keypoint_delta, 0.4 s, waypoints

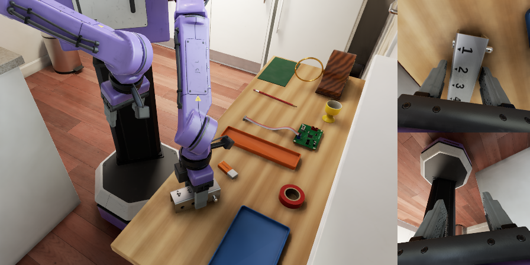R -179 459 562, -23 93 27, -75 0 -66, 62. L 0 602 430, 0 100 0, 38 0 -92, 56. Camera 631, 1 68 73, 100 -1 0

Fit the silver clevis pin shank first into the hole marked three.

R507520460547494499513495561 L502457507489499495511500503
